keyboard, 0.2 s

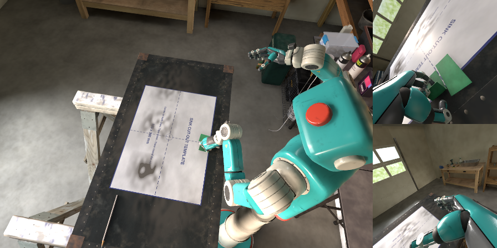R 241 553 578, -87 42 -26, -24 11 96, 63, tips 10 -8 81, 14 69 82, 3 70 83, -8 70 80, -19 69 68. L 129 893 440, 16 99 -1, 98 -16 -9, 18, tips 11 -11 72, 11 -49 73, 4 -30 45, -7 -27 40, -14 -26 36. Camera 2035, 3 85 52, 100 -4 0

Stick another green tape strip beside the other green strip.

L> d3 f1 j1 z6 thumb 0 4 0 index -1 -4 0 middle -1 0 5 ring 0 0 1 little -1 -1 2
